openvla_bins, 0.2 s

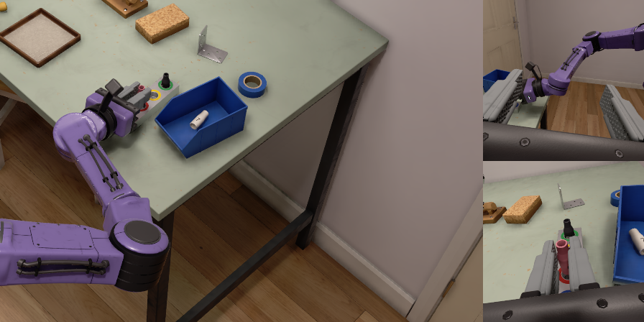R -206 -139 1636, 47 -46 75, 85 46 -24, 17. L -524 -287 1420, 80 55 -23, -59 67 -45, 94. Camera 1276, 11 -62 -78

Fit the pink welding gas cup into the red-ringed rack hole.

127 131 130 128 128 128 0 128 128 128 128 128 128 255
